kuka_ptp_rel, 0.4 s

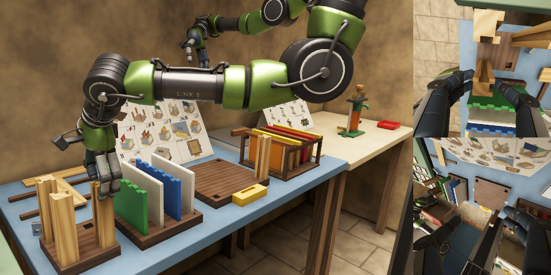R joints 17 50 40 69 -112 100, 657 -236 369, -27 50 -82, -14 -87 -48, 75, tips 0 -46 146, 12 46 147, -12 46 147. L joints 25 11 80 29 -66 128, 552 387 159, -3 2 -100, 93 -36 -4, 27, tips 0 24 145, 12 -21 147, -12 -21 147. Torso joints 815. Base. Camera 114 828 455, 40 -87 -29, -90 -43 3

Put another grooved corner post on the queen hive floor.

R: PTP_REL {A1 0.01, A2 -0.03, A3 0.07, A4 0.02, A5 -0.02, A6 0.03}
R: GRIP(75.2)
L: PTP_REL {A1 -0.07, A2 -0.07, A3 0.28, A4 -0.08, A5 -0.15, A6 0.18}
L: GRIP(9.3)
L: SET_thumb({thumb_x 0.0, thumb_y -16.9, thumb_z -5.9})
L: SET_index({index_x 0.0, index_y 10.5, index_z -4.0})
L: SET_middle({middle_x 0.0, middle_y 8.4, middle_z -4.2})
